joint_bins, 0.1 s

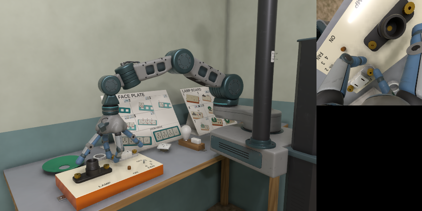R joints -14 -73 58 55 0 67 74, 252 560 70, 0 0 -100, 98 21 0, 31, tips 0 -22 158, 124 0 138, 0 28 160, -124 0 138. Torso joints 591. Base. Camera -506 764 374, 88 -46 -15, -47 -88 -2

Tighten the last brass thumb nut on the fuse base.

129 131 128 128 128 128 123 37 128 128 128 128 128 128 128 127 128 128 128 128 128 128 128 128
